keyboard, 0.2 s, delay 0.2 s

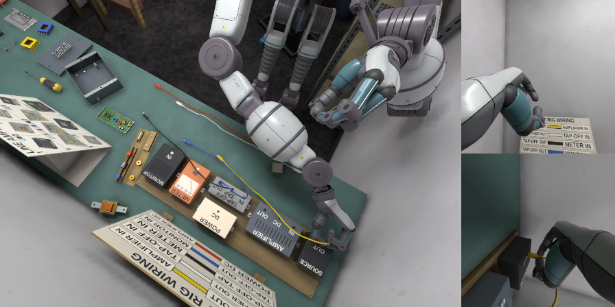R 316 754 -51, -31 45 -84, 93 -3 -36, 0, tips 24 46 132, 27 69 134, 9 54 85. L 155 340 179, -71 52 -47, 3 70 72, 5, tips 24 -40 133, 27 -77 135, 8 -54 93. Base. Camera 1650, 2 94 33, 100 -3 0

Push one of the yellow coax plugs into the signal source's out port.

R> a1 f4 middle 0 1 -2
